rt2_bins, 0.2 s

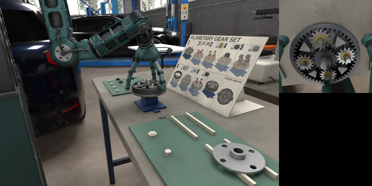R 382 -50 94, 0 0 -100, -76 -65 0, 148, tips 0 -85 153, 72 42 153, -72 42 153. Base. Camera -18 -715 318, 45 83 -32, 87 -49 -5

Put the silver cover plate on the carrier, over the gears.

0 128 128 136 128 128 128 0 128 128 128 128 128 128 128 128 128 128 128 128
